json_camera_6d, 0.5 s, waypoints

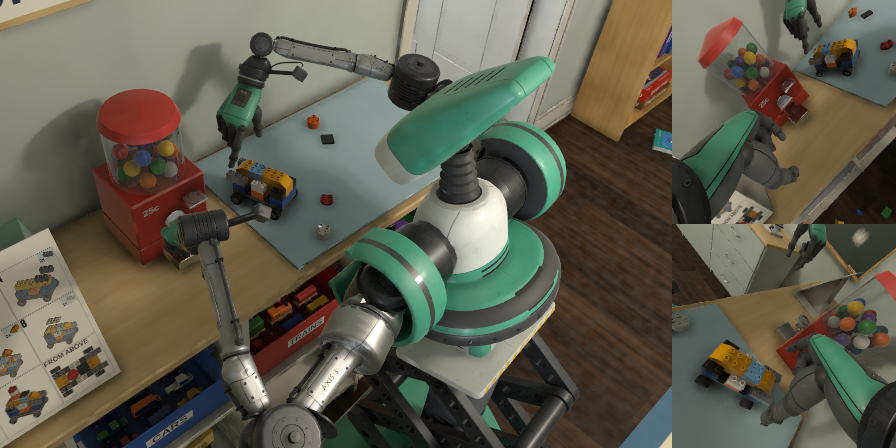R -197 -167 1524, -6 69 72, -42 63 -65, 72, tips 15 -12 123, 15 106 124, 7 44 74, -10 40 66, -21 39 60. L -242 66 1250, -6 69 72, 45 67 -60, 29, tips 15 -17 124, 15 -77 125, 6 -44 74, -10 -41 66, -22 -39 60. Base. Camera 1140, 6 -69 -72
{"right": {"position": [-0.197, -0.167, 1.524], "rotation": [0.904, 0.343, -0.257, -0.424, 0.633, -0.648], "gripper": 0.072, "thumb": [0.015, -0.012, 0.123], "index": [0.015, 0.106, 0.124], "middle": [0.007, 0.044, 0.074], "ring": [-0.010, 0.040, 0.066], "little": [-0.021, 0.039, 0.060]}, "left": {"position": [-0.242, 0.066, 1.250], "rotation": [0.892, -0.288, 0.347, 0.447, 0.667, -0.596], "gripper": 0.029, "thumb": [0.015, -0.017, 0.124], "index": [0.015, -0.077, 0.125], "middle": [0.006, -0.044, 0.074], "ring": [-0.010, -0.041, 0.066], "little": [-0.022, -0.039, 0.060]}, "base": [0.000, 0.000, 0.000]}

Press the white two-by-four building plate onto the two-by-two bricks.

{"right": {"position": [-0.116, -0.190, 1.566], "rotation": [0.722, 0.527, -0.448, -0.689, 0.495, -0.529], "gripper": 0.038, "thumb": [0.015, 0.014, 0.109], "index": [0.015, 0.084, 0.118], "middle": [0.007, 0.044, 0.074], "ring": [-0.010, 0.040, 0.066], "little": [-0.021, 0.039, 0.060]}, "left": {"position": [-0.242, 0.066, 1.250], "rotation": [0.892, -0.288, 0.347, 0.447, 0.667, -0.596], "gripper": 0.029, "thumb": [0.015, -0.017, 0.124], "index": [0.015, -0.077, 0.125], "middle": [0.007, -0.043, 0.074], "ring": [-0.010, -0.041, 0.066], "little": [-0.021, -0.040, 0.059]}, "base": [0.000, 0.000, 0.000]}
